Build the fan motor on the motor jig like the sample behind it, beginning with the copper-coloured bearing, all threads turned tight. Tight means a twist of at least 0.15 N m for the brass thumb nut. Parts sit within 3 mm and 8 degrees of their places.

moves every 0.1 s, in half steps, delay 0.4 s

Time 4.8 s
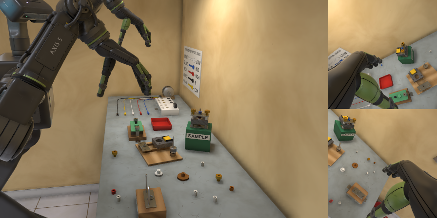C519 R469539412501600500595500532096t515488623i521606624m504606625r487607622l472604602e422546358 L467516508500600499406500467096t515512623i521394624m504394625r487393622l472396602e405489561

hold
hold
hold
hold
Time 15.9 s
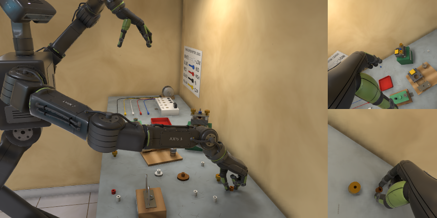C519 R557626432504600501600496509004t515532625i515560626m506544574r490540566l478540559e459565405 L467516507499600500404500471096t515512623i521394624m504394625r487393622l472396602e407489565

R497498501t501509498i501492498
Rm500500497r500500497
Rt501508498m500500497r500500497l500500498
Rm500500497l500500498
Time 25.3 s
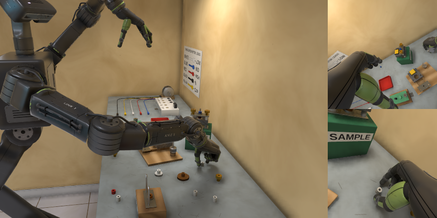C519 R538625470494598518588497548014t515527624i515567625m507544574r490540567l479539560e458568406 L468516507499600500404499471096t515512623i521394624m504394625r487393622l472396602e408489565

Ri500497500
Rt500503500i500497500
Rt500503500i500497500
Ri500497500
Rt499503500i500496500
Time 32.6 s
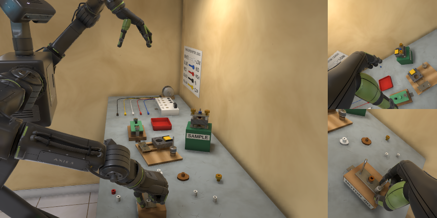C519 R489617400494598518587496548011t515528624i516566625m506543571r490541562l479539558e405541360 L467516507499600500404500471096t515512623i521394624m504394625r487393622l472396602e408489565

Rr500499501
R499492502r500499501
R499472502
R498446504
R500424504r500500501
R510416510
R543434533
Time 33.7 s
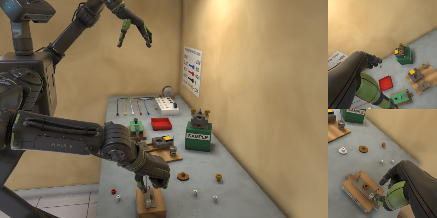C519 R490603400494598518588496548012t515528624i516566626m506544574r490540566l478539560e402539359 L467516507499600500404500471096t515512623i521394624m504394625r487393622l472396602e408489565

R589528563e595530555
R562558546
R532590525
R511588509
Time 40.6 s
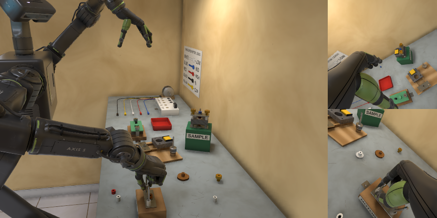C519 R487615415492598518582496557001t516534625i516556626m506544566r490541559l479541553e408543361 L468516507499600500404499470096t515512623i521394624m504394625r487393622l472396602e408489565

Rt500504499i501496499
Rt500499500i500499500
Rt500498500i500502500
Rt500496500i499504500
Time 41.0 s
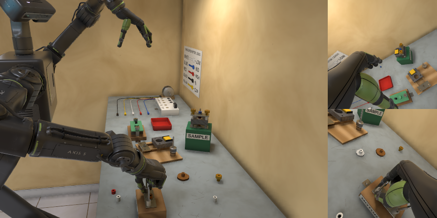C519 R487617415492598518582496557001t516534625i516556626m506544566r490542558l478541553e409543361 L467516507499600500404500471096t515512623i521394624m504394625r487393622l472396602e408489565

Rt500492500i499511499m500500502r500500502l500500502
Rt499493500m500501503r500498503l500499504
Rt499498500i499506500m500501504r500497504
Ri500501500m500501504r500498504l500500503
Rm500500502r500500502l500500502
Rm500500502r500500502
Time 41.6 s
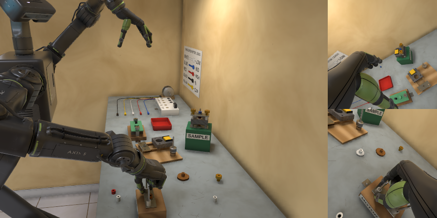C519 R487617415492598518582496557007t516530625i515560626m506544566r490542558l478541553e409543361 L468516507499600500404499471096t515512623i521394624m504394625r487393622l472396602e408489565

Rm500500502r500500502l500500501
Rl501500501
Rr500501502l501499502
Rm500499501
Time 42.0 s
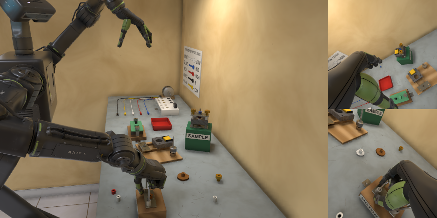C519 R487617415492598518582496557012t515528625i515566626m506545571r490540563l478540558e409543361 L468516507499600500404500471096t515512623i521394624m504394625r487393622l472396602e408489565

R499498502
Rm500499501
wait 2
R497474501
R496448503
R497426505
R498418515
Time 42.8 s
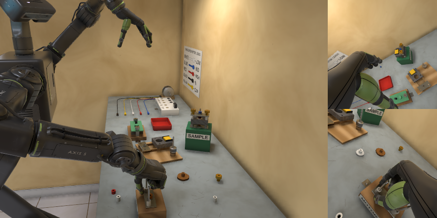C519 R487617415492598518582496557012t515528625i515566626m507543574r490540566l479539560e409543361 L468516507499600500404500471096t515512623i521394624m504394625r487393622l472396602e408489565

R503430552498504499500
R510450594496506498500
R513472617494506499500
R513488621492508498500
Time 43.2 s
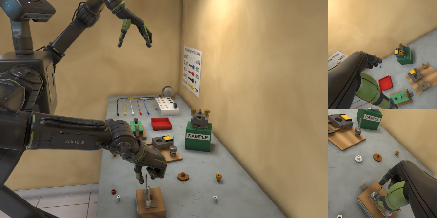C519 R487606416492598518582496557012t515528625i515566626m507543574r490540566l479539560e406542360 L467516506499600500404499471096t515512623i521394624m504394625r487393622l472396602e408489565

R511496625493510496500
R512496628493510496500
R512494623493510496500
R512496623493510496500e604538585
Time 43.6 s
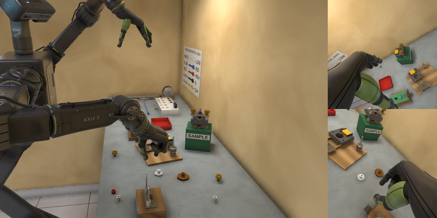C519 R489597435494599515584497554012t515528625i515566626m507543574r490540566l479539560e414545362 L467516507499600500404500470096t515512623i521394624m504394625r487393622l472396602e408489565

R512498623493510496500e601528602
R513498626491510495500e596520612
R511500625493510496500
R510506622493508496500
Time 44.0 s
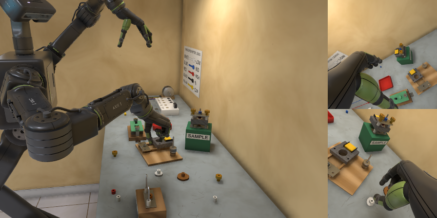C519 R492597462497599510588498548012t515528625i515566626m507543574r490540566l479539560e436554374 L468516507499600500404500470096t515512623i521394624m504394625r487393622l472396602e408489565

R509528612494508499500
R509544596495506497500
R503554561496504498500
R499550527
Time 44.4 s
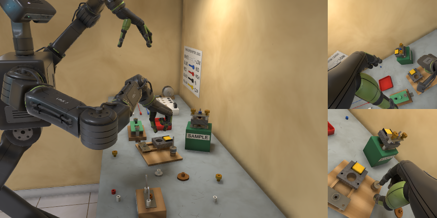C519 R496597488500600504591498541012t515528625i515566626m507543574r490540566l479539560e456559398 L468516507499600500404499470096t515512623i521394624m504394625r487393622l472396602e408489565

R499532506
R497510501501500498500
R498498499
hold
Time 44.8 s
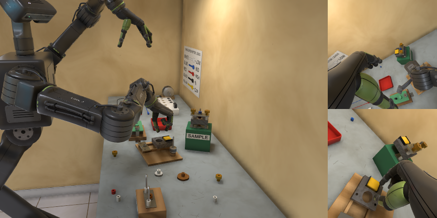C519 R498607506501600500593499538012t515528625i515566626m507543574r490540566l479539560e464565419 L468516507499600500404499471096t515512623i521394624m504394625r487393622l472396602e408489564

hold
hold
Rt500499500i500502500m500500501
Rt499491501i500512502m499501510
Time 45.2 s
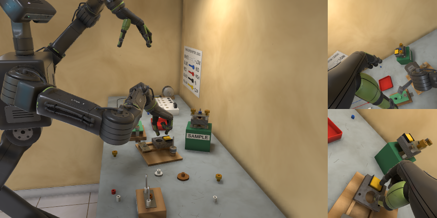C519 R498610506501600501593498537012t515528625i515566626m507543574r490540566l479539560e463567420 L467516506499600500404500471096t515512623i521394624m504394625r487393622l472396602e408489564

Rt499477502i501525502m498514535
Rt500467500i504532500m497543548
Rt501469497i508527497m499557539
Ri506516497m502549517
Ri505507498m503526502
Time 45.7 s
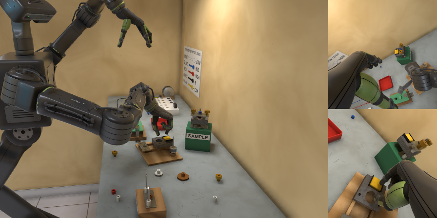C519 R498610506501600501593498537015t515526625i515569626m506543576r490540566l479539560e463567420 L468516507499600500404499471096t515512623i521394624m504394625r487393622l472396602e408489564

Rm502510499
hold
Ri500503499
R497502501t500503501i500501500m500497500
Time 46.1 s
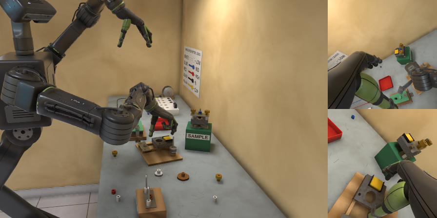C519 R498610506501600501593499537094t515491624i522604625m505596626r490540566l479539560e463567420 L468516507499600500404499471096t515512623i521394624m504394625r487393622l472396602e408489564

R499518502498502499500i500499500
R501536503497504501500i500498501e498512508
R501544503e497514505
R499542502i500501500
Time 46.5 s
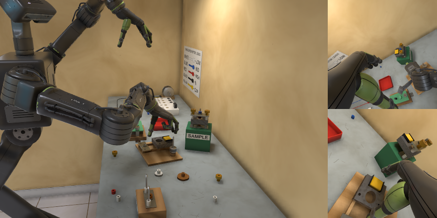C519 R498610506501600501593499537096t516488623i524603625m507606625r490540566l479539560e463567420 L468516507499600500404499471096t515512623i521394624m504394625r487393622l472396602e408489564

R497526501
R497506501
hold
hold
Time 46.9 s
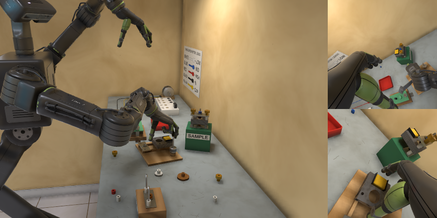C519 R498616506501600500593499536096t516491624i524602625m506603625r490540566l479539560e463569421 L467516507499600500404500471096t515512623i521394624m504394625r487393622l472396602e408489564

Rt499505500i500496500m500495500
hold
Rt500505500i500496500m500495500
Rt500504500i500496500m500495500
Rt500505500i500495500m500495500
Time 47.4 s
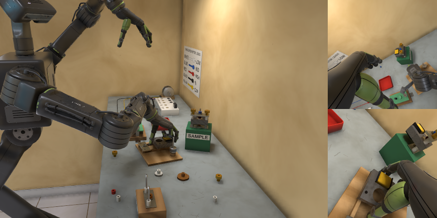C519 R498620506501600500593499536096t516491624i524603625m506603625r490540566l479539560e462571421 L467516507499600500404500471096t515512623i521394624m504394625r487393622l472396602e408489564

Rt500505500i500495500m500495500
Rt500505500i500496500m500495500
Rt500505500i500496500m500495500
Rt499500500i500495500m500501500
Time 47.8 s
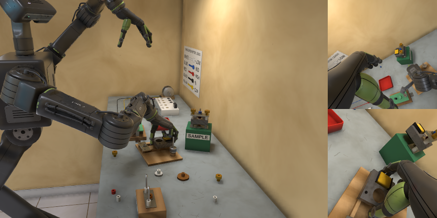C519 R498620506501600500593499536085t515497624i524598625m506597625r490540566l479539560e462571421 L468516507499600500404500471096t515512623i521394624m504394625r487393622l472396602e408489564

Rt500507501i500497501m500497500
Rt501523499i499491500m500490499r500500498l500501498
Rt502539496i499484500m500482498r500500497l501500497
Rt503542493i499480499m499480497l501500497
Ri499479499m499479497r500500497l501500497
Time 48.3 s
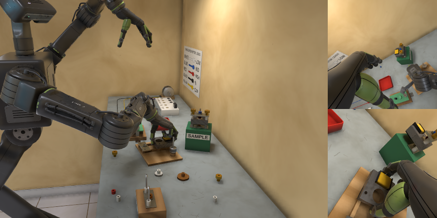C519 R498620506501600500593499536076t515501624i524591625m506592625r490540566l479539560e462571421 L468516507499600500404499471096t515512623i521394624m504394625r487393622l472396602e408489564

Rr500500497
Rl500500498
Rr499500497l500500498
R497478501
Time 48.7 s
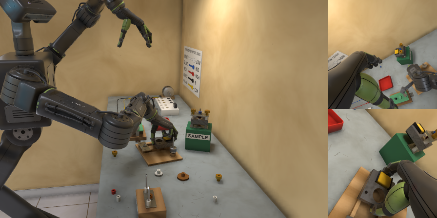C519 R498620506501600500593499536072t515505625i524591625m506592625r491540563l479539557e462571421 L467516507499600500404500471096t515512623i521394624m504394625r487393622l472396602e408489564

R498446499r500501497l500501498
R498410492501502498500
R497386476501504498500
R493392450501504498500r499501498l500501498e501446457
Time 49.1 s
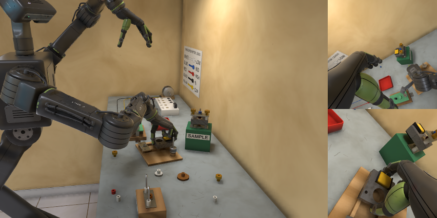C519 R498620506501600499593500536071t515505625i524591625m506591625r490540560l479539554e462571421 L468516507499600500404499471096t515512623i521394624m504394625r487393622l472396602e408489564

R493416418500506500500e488454431
R494446396500506500500e471472411
R493472384500506500500r500502499l500501499e457486401
R491488381500508500500e445486397
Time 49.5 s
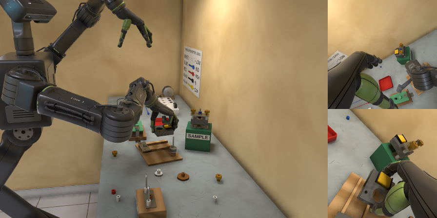C519 R498601502501600500594499534071t515505625i524591625m506591625r491541558l479540553e464565419 L468516507499600500404499471096t515512623i521394624m504394625r487393622l472396602e408489564

R490496382499508502500e438482402
R491496381499508502500
R491496383500506500500
R492496382500508500500
